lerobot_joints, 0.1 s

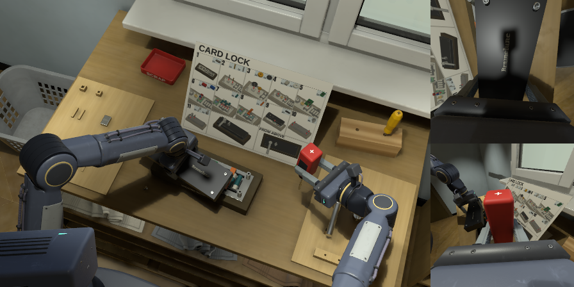R joints 60 32 46 77 33 70 -100, 545 -315 282, 43 85 -31, 89 -45 1, 42. L joints -33 39 -7 90 -22 52 -64, 509 14 135, 20 -3 -98, -95 24 -21, 92. Torso joints 422. Base. Camera -81 -298 1413, 46 17 -87, 36 -93 1
{"right_j1.pos": 60.4, "right_j2.pos": 31.9, "right_j3.pos": 46.2, "right_j4.pos": 77.2, "right_j5.pos": 32.8, "right_j6.pos": 70.3, "right_j7.pos": -99.5, "right_grip.pos": 38, "left_j1.pos": -33.2, "left_j2.pos": 38.8, "left_j3.pos": -6.8, "left_j4.pos": 89.6, "left_j5.pos": -22.5, "left_j6.pos": 51.7, "left_j7.pos": -64.4, "left_grip.pos": 84, "t1.pos": 422.1, "forward.pos": 0.0, "left.pos": 0.0, "turn_left.pos": 0.0}

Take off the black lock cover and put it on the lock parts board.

{"right_j1.pos": 60.5, "right_j2.pos": 31.9, "right_j3.pos": 46.3, "right_j4.pos": 77.2, "right_j5.pos": 32.9, "right_j6.pos": 70.4, "right_j7.pos": -99.6, "right_grip.pos": 29, "left_j1.pos": -30.6, "left_j2.pos": 41.3, "left_j3.pos": -4.5, "left_j4.pos": 81.2, "left_j5.pos": -17.9, "left_j6.pos": 64.5, "left_j7.pos": -68.6, "left_grip.pos": 74, "t1.pos": 422.3, "forward.pos": 0.0, "left.pos": 0.0, "turn_left.pos": 0.0}
